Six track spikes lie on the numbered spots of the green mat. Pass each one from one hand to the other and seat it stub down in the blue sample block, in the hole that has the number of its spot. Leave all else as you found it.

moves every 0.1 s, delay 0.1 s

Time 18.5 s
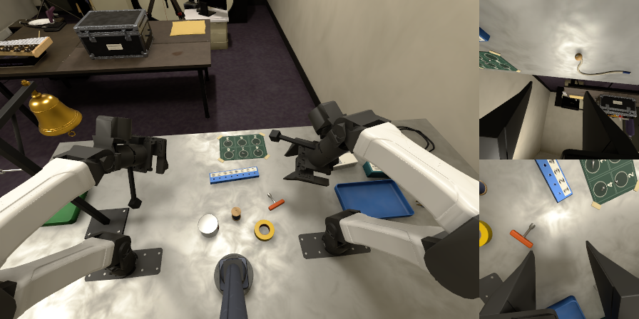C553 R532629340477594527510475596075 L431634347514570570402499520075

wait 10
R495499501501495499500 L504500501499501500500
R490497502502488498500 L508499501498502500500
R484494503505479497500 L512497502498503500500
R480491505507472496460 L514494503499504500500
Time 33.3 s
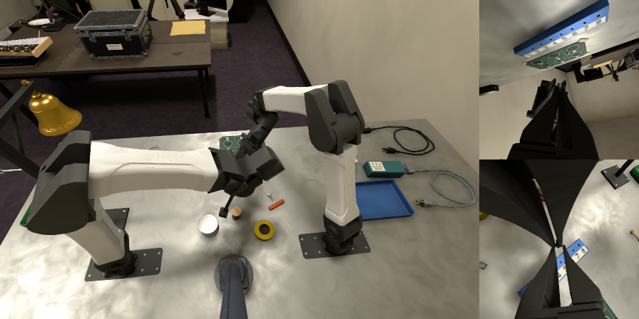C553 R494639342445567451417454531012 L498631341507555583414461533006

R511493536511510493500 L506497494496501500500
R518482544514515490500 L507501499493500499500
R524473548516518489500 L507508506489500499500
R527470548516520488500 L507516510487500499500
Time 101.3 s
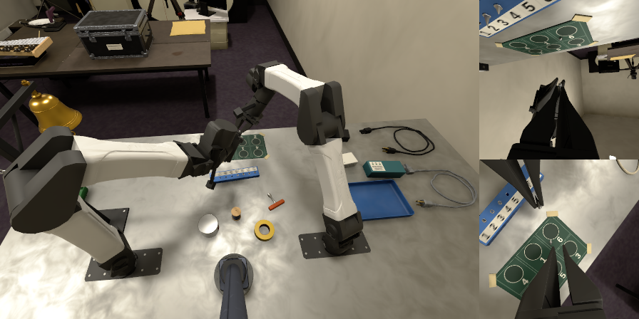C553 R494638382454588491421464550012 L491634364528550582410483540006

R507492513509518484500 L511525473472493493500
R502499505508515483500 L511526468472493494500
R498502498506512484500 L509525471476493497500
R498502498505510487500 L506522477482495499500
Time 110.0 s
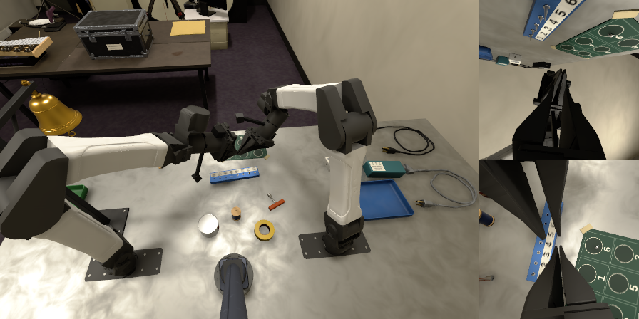C553 R495640359443578473446490584003 L497632359574546549448493585016

R497491495500499502500
hold
hold
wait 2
R498498499504496500500 L497502499500502501500
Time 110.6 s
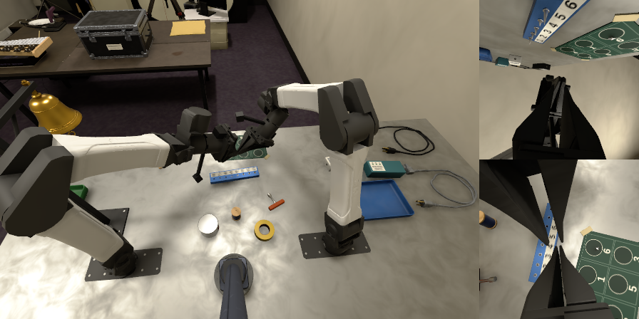C553 R494640359443577472446490583003 L497633359574547549448493585016

R498502501508491500500 L494498500500504502500
R498501505514485500500 L492497499500506502500
R497499509520480500509 L489495500500506502500
R497499512524475500500 L488492501500507502500
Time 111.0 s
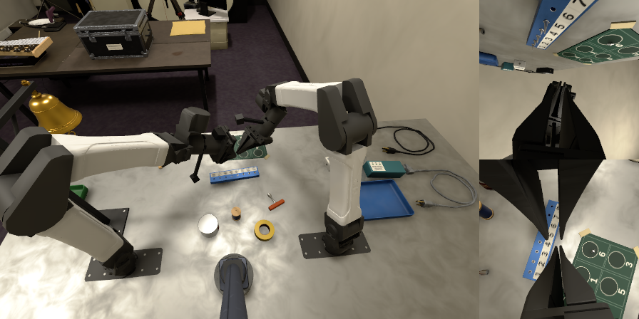C553 R494639360447581476434477571005 L494635358575550543453493588016

R497499513526472499500 L487491500499508502500
R498499515527471498500 L486491499499509501500
R498499516527471498500 L485492497499509501500
R497499517526470497500 L485493495498509500500
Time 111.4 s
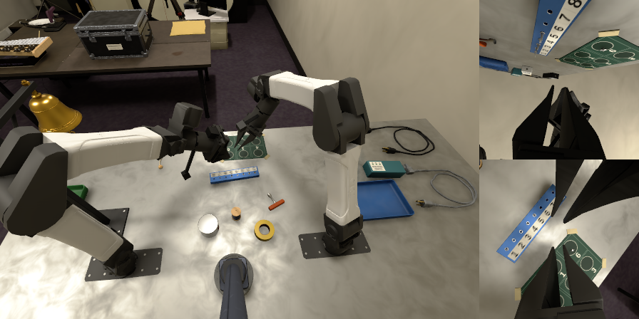C553 R493638365454588488415459532012 L488635357577554534463495593016

R497501517525469495500 L485493494498509500500
R497505514523468493500 L486491493498509498500
R497509511521467492500 L487487493499509497500
R495514509520466490500 L488483493499509496500
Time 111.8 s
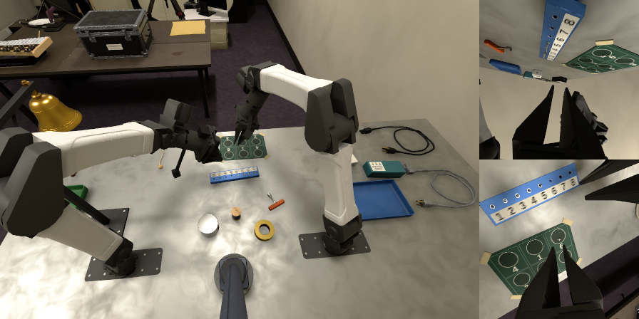C553 R493639371463593500409465477012 L482634353581555521475500597016

R493517509519465489500 L488481494499508495500
R492519508517464488500 L488479493499508494500
R492519507515465487500 L489478492500507494500
R490519506514465486500 L490477492501507494500
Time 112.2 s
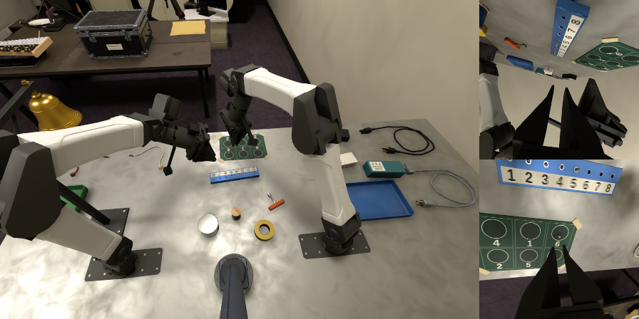C553 R490644374474596507424484438012 L478630351585552513483504598016

R489520506513465486500 L491477492501506493500
R489520505510469487500 L492478493501505493500
R491521504507476489500 L493480494501504494500
R495520502503486492500 L495482496501504495500
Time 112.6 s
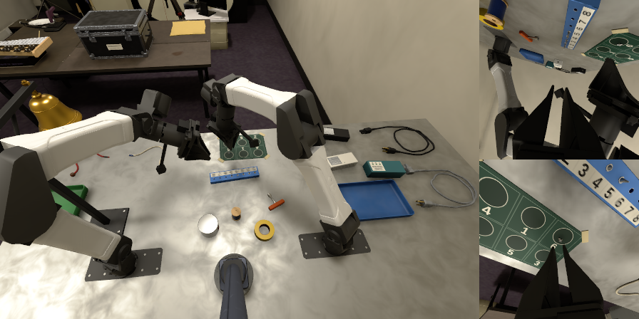C553 R487651376487598513455506411012 L475624347589545506490506599016

R500518500500493494500 L497484497501503495500
R500515500498498497500 L498487498
R500511501 L498489499502501497500
hold
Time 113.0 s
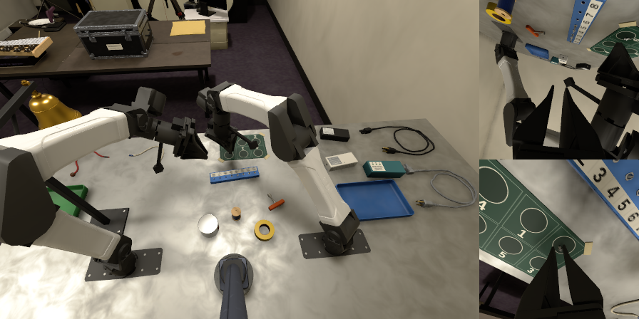C553 R487655376490599511457506410012 L474623346590543504492507599016

L499491500502501498500
L500492500
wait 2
R498505502
R498505503500500500500
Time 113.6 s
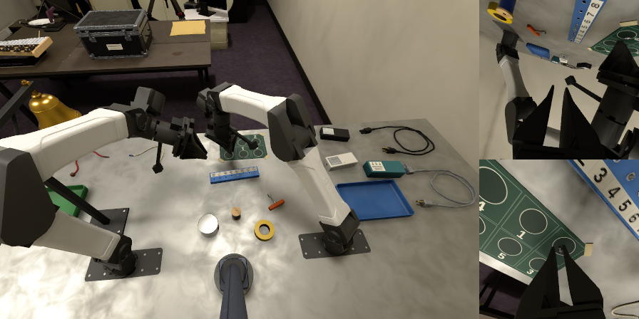C553 R487655376490599511457506410012 L474622346590543504492507599016

R498509502499500499500
R498513500498500498500
R500515500498500498500
R501512500498500498500
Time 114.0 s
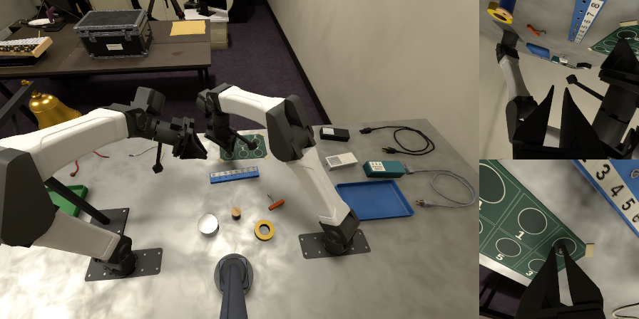C553 R487658376491599510457505410012 L474622346590543504492507599016

R500509500
hold
R500506501
R500503501500500500500
R499502500
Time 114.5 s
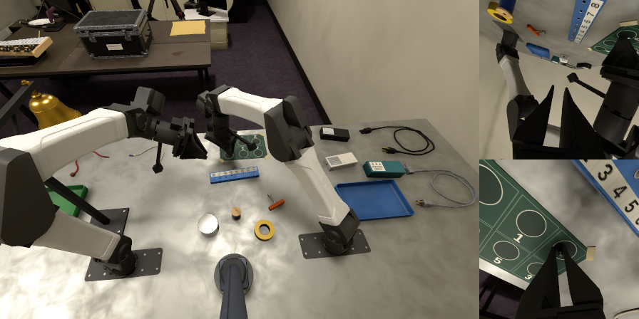C553 R487658376491599510457505410012 L474622346590542504492507599016

hold
R499503499
hold
R500501500
R499494501501500501500
R498488501502500502500
R497487500502500503500
R498487501
hold
R497490500502500502500
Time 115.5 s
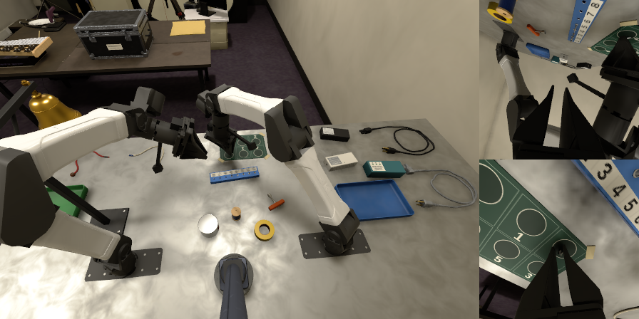C553 R487657376490599511457505410012 L474622346590542504492507599016

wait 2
R500500500500502500500
R501509499499504498500
R501512497499504497500
R502514498
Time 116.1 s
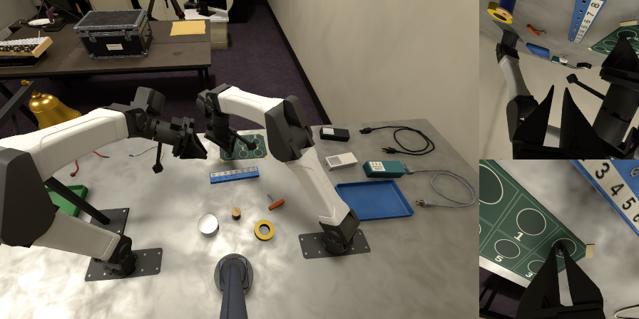C553 R487657376491599511455506411012 L474622346590542504492507599016

R502512498498501497500
hold
R502507498499500498500
R501504499500500499500
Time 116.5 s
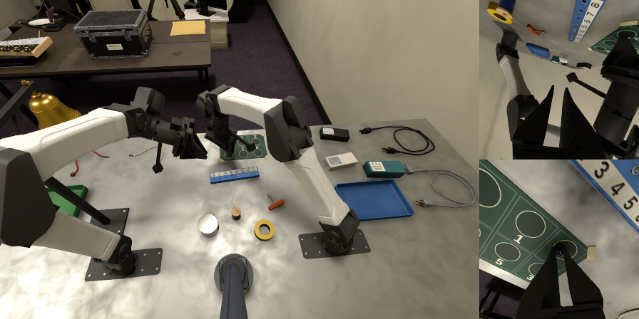C553 R487658376492599511454506412012 L474622346590542504492507599016

R501504498
R501504498
hold
hold
R499495500501500501500
R497488501502500502500
R496487501503500503500
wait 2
R497489501502500502500
hold
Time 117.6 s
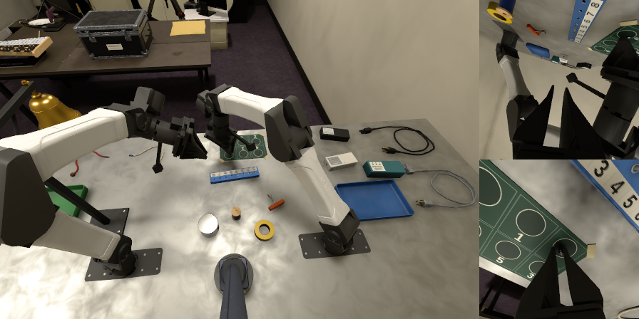C553 R486657376491599511454506412012 L474622346590542504492507599016

hold
R499501498499500500500
R501512496497501498500
R501514496497501497500
R501514497
hold
